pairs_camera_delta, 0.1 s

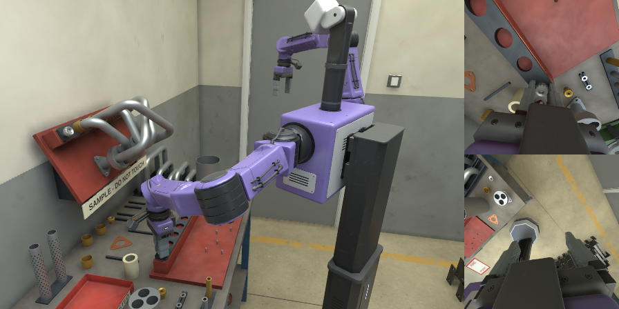R 245 -307 1515, -2 93 36, 66 -26 71, 94. L -220 298 963, -2 93 36, 56 31 -77, 27. Base. Camera 1523, 2 -93 -36

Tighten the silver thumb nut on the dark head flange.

R: position x=+0 y=+0 z=+0 | L: position x=+0 y=+0 z=+0 rotation rx=+0.0 ry=+0.9 rz=+0.3 grip=+15 | base forward=+0 left=+0 turn_left=+0.0
